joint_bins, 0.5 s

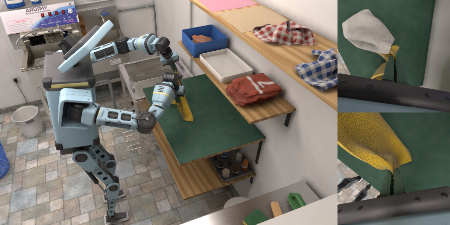R joints 78 21 -57 82 -119 93 -7, 573 -101 1050, 25 19 -95, 82 -56 11, 4. L joints 103 16 -81 66 74 -87 122, 624 100 1147, 35 -1 -94, 90 -29 34, 3. Torso joints 512. Base. Camera 154 -1411 2092, 20 75 -64, 95 -30 -5

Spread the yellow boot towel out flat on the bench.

148 137 132 120 149 137 66 0 131 127 132 127 137 115 130 0 128 128 128 128
